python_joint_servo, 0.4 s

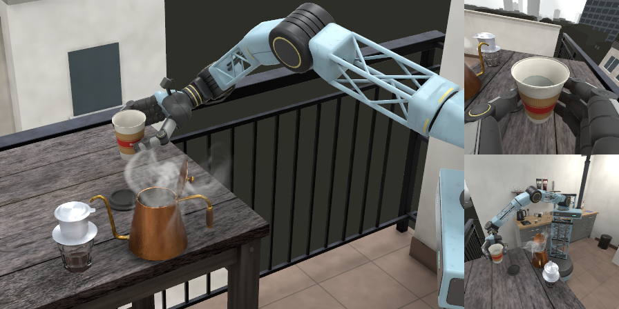R joints 28 74 -22 58 96 83 -43, 923 -355 1131, 65 67 -36, 73 -67 9, 62, tips 0 -48 176, 30 39 178, 0 37 178, -30 35 178. Torso joints 740. Camera 317 1315 2062, 18 -86 -49, -98 -21 2
arm.servo_j([0.490, 1.290, -0.389, 1.011, 1.677, 1.451, -0.746])
arm.gripper.move(0.062)
arm.move_thumb(0.000, -0.048, 0.176)
arm.move_index(0.030, 0.039, 0.178)
arm.move_middle(0.000, 0.037, 0.178)
arm.move_ring(-0.030, 0.035, 0.178)
torso.move(0.740)

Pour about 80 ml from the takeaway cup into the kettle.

arm.servo_j([0.396, 1.221, -0.478, 1.061, 1.524, 1.561, -0.879])
arm.gripper.move(0.047)
arm.move_thumb(0.000, -0.040, 0.175)
arm.move_index(0.030, 0.034, 0.177)
arm.move_middle(0.000, 0.032, 0.177)
arm.move_ring(-0.030, 0.032, 0.177)
